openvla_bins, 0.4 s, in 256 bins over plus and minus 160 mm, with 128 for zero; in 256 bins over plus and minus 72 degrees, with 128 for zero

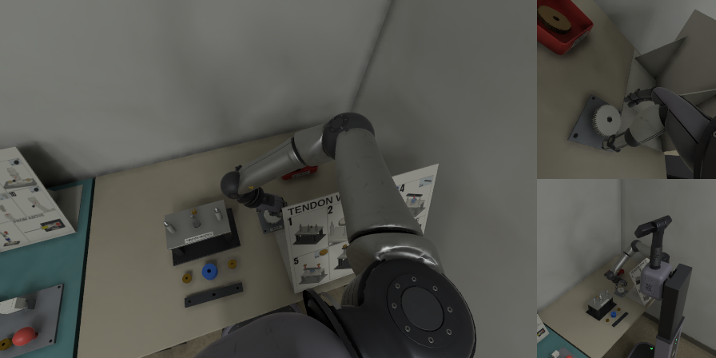R 12 101 741, 0 54 84, 100 2 -1, 71, tips 12 -2 105, 20 81 105, 5 81 105, -8 34 56. Base. Head -24 57. Camera 745, 0 -54 -84

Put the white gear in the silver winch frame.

129 138 145 128 128 127 228 128 128 128 128 128 128 128 128 128 128 128 128 128 128 128 128 128
